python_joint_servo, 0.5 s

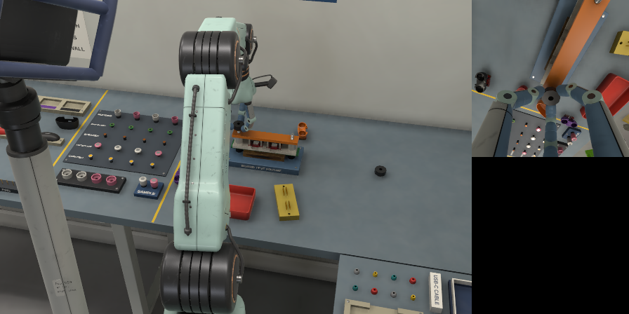R joints 13 31 78 3 61 -169, 543 -131 111, 0 0 -100, -91 42 0, 22, tips 0 -18 145, 18 9 146, -16 11 145. Torso joints 192. Base. Camera -628 -8 1002, 76 -7 -65, -12 -99 -2
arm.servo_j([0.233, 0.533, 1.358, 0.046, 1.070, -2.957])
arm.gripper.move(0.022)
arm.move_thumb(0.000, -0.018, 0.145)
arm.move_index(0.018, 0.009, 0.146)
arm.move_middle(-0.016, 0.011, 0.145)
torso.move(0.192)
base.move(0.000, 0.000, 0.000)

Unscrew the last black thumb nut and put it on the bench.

arm.servo_j([0.256, 0.507, 1.330, 0.050, 1.125, -2.909])
arm.gripper.move(0.007)
arm.move_thumb(0.000, -0.007, 0.140)
arm.move_index(-0.001, 0.001, 0.137)
arm.move_middle(0.000, 0.002, 0.137)
